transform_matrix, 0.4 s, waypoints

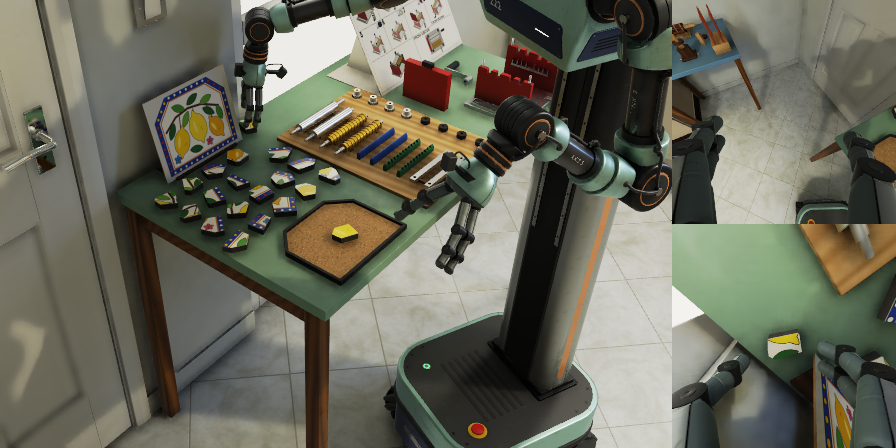R 425 -611 51, 16 -5 -99, 21 98 -1, 74, tips 0 -46 146, 12 45 147, -12 45 147. L 469 248 299, 71 1 -70, -6 -100 -8, 126, tips 0 75 145, 12 -74 147, -12 -74 147. Base. Camera 1070 1066 1130, -37 -69 -63, -89 46 2
right matrix: -0.964 0.213 0.161 0.425 0.209 0.977 -0.045 -0.611 -0.167 -0.010 -0.986 0.051; gripper: 0.074; thumb: 0.000 -0.046 0.146; index: 0.012 0.045 0.147; middle: -0.012 0.045 0.147
left matrix: 0.698 -0.064 0.713 0.469 -0.099 -0.995 0.008 0.248 0.709 -0.076 -0.701 0.299; gripper: 0.126; thumb: 0.000 0.075 0.145; index: 0.012 -0.074 0.147; middle: -0.012 -0.074 0.147
base: 0.000 0.000 0.000

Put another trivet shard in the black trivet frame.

right matrix: -0.988 0.116 0.099 0.428 0.111 0.992 -0.051 -0.612 -0.104 -0.040 -0.994 0.023; gripper: 0.060; thumb: 0.000 -0.039 0.146; index: 0.012 0.037 0.147; middle: -0.012 0.037 0.147
left matrix: 0.698 -0.064 0.713 0.470 -0.099 -0.995 0.008 0.248 0.709 -0.076 -0.701 0.298
